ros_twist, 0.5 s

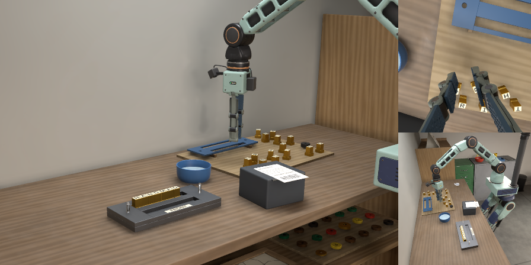R 608 82 900, 0 0 -100, 52 -86 0, 28. Base. Camera -521 1166 1298, 74 -62 -25, -64 -77 2

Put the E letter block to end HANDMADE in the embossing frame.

twist: {linear: {x: 0.114, y: -0.263, z: -0.005}, angular: {x: -0.01, y: -0.01, z: -0.85}}
gripper: {position: 0.028}
cmd_vel: {linear: {x: 0.000, y: 0.000}, angular: {z: 0.000}}
